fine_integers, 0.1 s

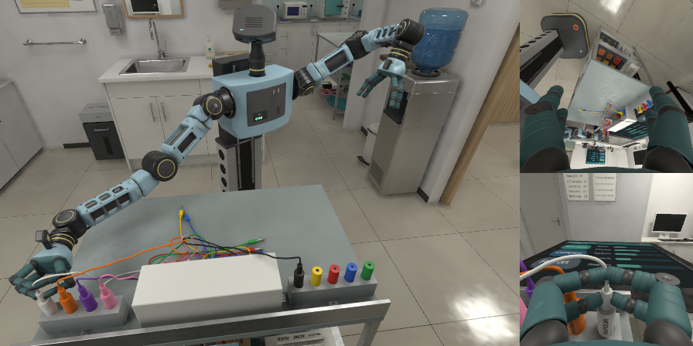R 393 -868 141, 88 -47 -4, -47 -88 3, 0, tips 19 -5 107, 19 5 108, -19 11 107, -19 -11 107. L 452 228 365, -1 -41 -91, 100 -3 0, 112, tips 19 66 131, 19 -66 131, -19 -66 131, -19 66 131. Base. Camera 991 -684 734, -66 49 -57, 60 80 -1
39320,-86791,14094,19891,-4617,18931,0,1858,-457,10658,1857,509,10757,-1857,1127,10733,-1857,-1110,10708,45159,22838,36543,20218,19638,-4297,11170,1857,6610,13104,1857,-6608,13104,-1857,-6607,13104,-1857,6614,13101,0,0,0

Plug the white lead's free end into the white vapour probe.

39444,-86869,13975,19884,-4643,18979,1387,1858,-1757,10958,1857,1809,10957,-1857,1827,10933,-1857,-1810,10908,45239,22624,36580,20228,19650,-4286,11170,1857,6610,13104,1857,-6607,13104,-1857,-6607,13104,-1857,6614,13101,4,-6,0
